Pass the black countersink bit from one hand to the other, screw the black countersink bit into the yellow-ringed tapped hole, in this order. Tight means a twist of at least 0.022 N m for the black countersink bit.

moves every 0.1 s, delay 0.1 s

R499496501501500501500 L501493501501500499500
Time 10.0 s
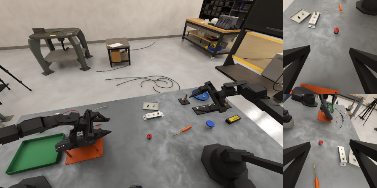C542 R558598347408539499485467593066 L457625329573562526535498406066

R494502506500498496500
R487511515499494489500
R476522527498490478500
R465533538498485469461
R458541545501483463500
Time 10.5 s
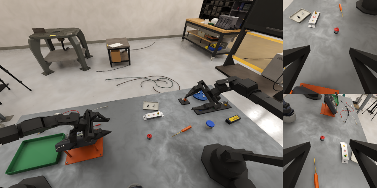C542 R550607355422561486467478592053 L457625329573563526535498406066

R456544549505481460500
R456544551510481460500
R456542553514480461500
R456541555518480463500
R456540555522480464500
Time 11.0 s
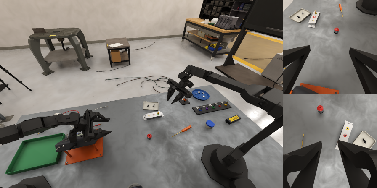C542 R533626375471594482436495577027 L457625329573563526535498406066

R455539556526481467500
R453538557529481470500
R454538556531481474500
R457540554531481478500
R467542545526485485500
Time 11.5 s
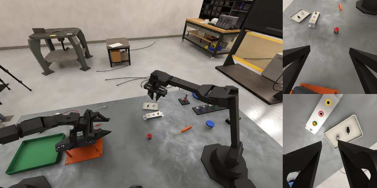C542 R517644394509599513418500558027 L457625329573563526535498406066

R481543533516491491500
R492536523
R498526516
R499513511
R499504507
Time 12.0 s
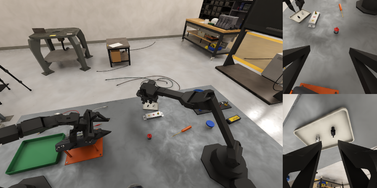C542 R512660402516595526414500551027 L457625329573563526535498406066

hold
hold
R500496503502500501495
R500498502501499501500
R499501501500499501500
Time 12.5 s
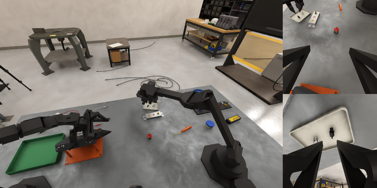C542 R512661403515595527414500551022 L457625329573563526535498406066

R499504500499498502500
R498507501
R497508504
R496507507501499502500
R496505509
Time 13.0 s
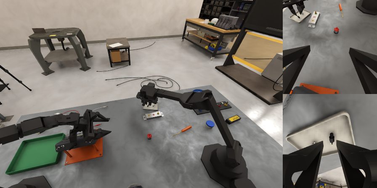C542 R512666402515596525413500549022 L457625329573563526535498406066

R495501510
R496499509
R496497507
hold
hold
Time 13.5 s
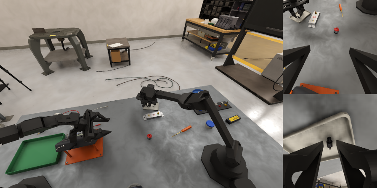C542 R511669404514596525413500549022 L457625329573563526535498406066

R496492505
hold
R496492505502500502478
hold
hold
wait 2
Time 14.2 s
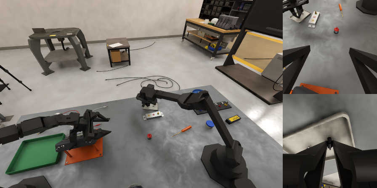C542 R511669404514596525413500549009 L457625329573563526535498406066

hold
R495472502502500503500
R491453497503501504500
R485437485504505504500
R477429471505511504500
R470446452505518502500
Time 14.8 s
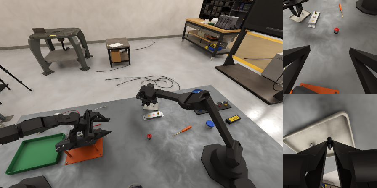C542 R510662402515596524415500552009 L457625329573563526535498406066

R467469437503523500500
R464482429502527500500
R462487428502528501500
R464496430502528500500
R468505435501526500500
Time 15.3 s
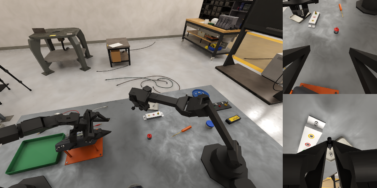C542 R497654376525595519440499580009 L457625329573563526535498406066

R476517449501518500500
R485528466500510500500
R492529483
R497524494
R499513498
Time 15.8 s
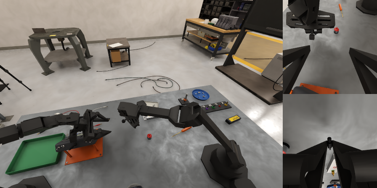C542 R490665358530594514457500590009 L457625329573563526535498406066

hold
hold
R498497500
hold
R498498500
R497500501
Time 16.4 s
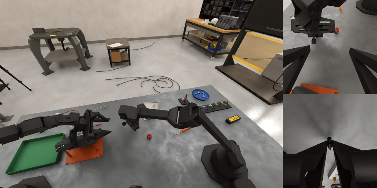C542 R490667358530594514457500590009 L457625329573563526535498406066

R497502501
R497503501
R496502502
hold
hold
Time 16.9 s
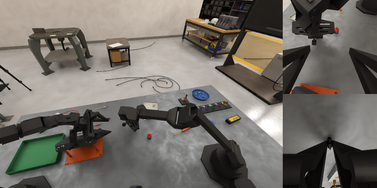C542 R490669358530594514457500590009 L457625329573563526535498406066

R496499502501500502513
hold
hold
hold
hold
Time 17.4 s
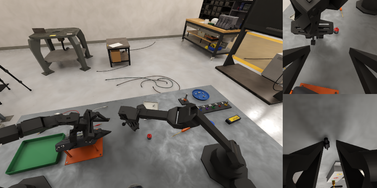C542 R489669359529595515458499591021 L457625329573563526535498406066

hold
R498486497500500501500 L501486501502500498500
R496464497500500502500 L501476501
R497446499498494504500 L504467503502500499500
R500434503493483506500 L509461508501500501500
R504433508489472510500 L515466514500501504500
R509441514485464512500 L522475520498501508500
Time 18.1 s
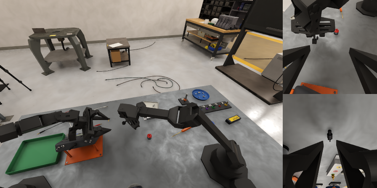C542 R490660358528595512447505585022 L458619330572564526537496407066

R514452517484459513500 L527487526497500511500
R515460517485456515500 L529491531498499512500
R515462515487455517500 L530494532498499512500
R514461513490454519500 L530495533499499512500
R515460512493454521500 L528501530499499511500
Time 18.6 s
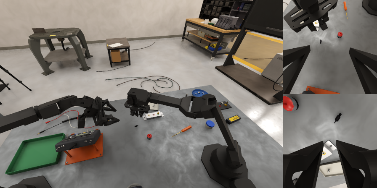C542 R496648364510599499406510534022 L469616341561576522539496408066

R515460513496454522500 L524511525499499509500
R515460514500455523500 L518522519500499507461
R515460514503455524500 L513531513500500505500
R514460514506456525500 L510535509501500503500
R514459513509456526500 L510535508501500501500
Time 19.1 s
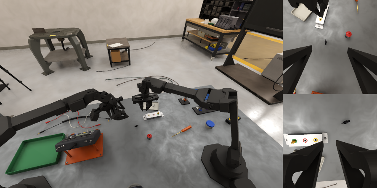C542 R503638369486599491408484465022 L476626349549585520541498409051

R514459514513458526500 L509537507501499501500
R514459514517459526500 L508538506501499502500
R515459515521460525500 L509538506
R516460514524461524500 L510538506501500501500
R517461514528463523500 L510539506500500501500
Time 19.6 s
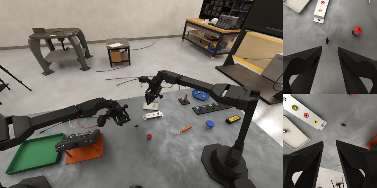C542 R509628375461591491456473414022 L479643352547586521542500409027

R517461514530464523500 L511539506
R515463514531468521500 L512534506501499499500
R513466512528474518500 L513525506502500498500
R510470509523482514500 L513515506
R507474506518487510500 L510508505502500498500
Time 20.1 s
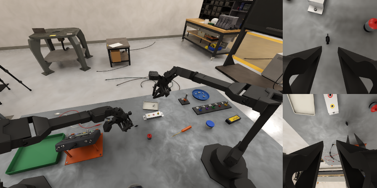C542 R515618381440580499508505400022 L482659354545587521542500409027

R505478503513492508500 L509501505
R503481501
L506493503502500497500
L506491503
hold
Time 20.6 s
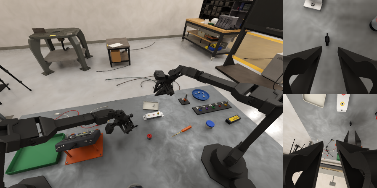C542 R517616382435576502517518403022 L483663355545587521542500409027

L504493503502499498491
L503495505501497499500
L503499506501496499500
L505502506501495499500
L507502507
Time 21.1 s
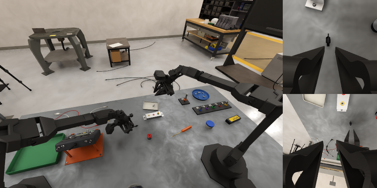C542 R517616382435576502517518403022 L483664355544587522545500411018

L509501507502498498500
L510499506
L509496506
L508493505
hold
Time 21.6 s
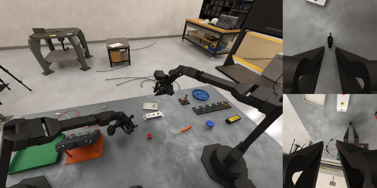C542 R517616382435576502517518403022 L484668357544587523547500412018

hold
hold
L506492504
L506494504
L507494504
L507494504
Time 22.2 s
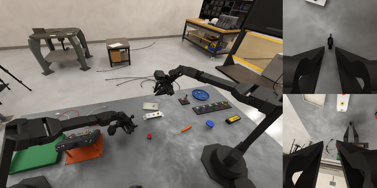C542 R517616382435576502517518403022 L484669357544587523547500412018

hold
hold
hold
hold
L506490504502500498482
hold
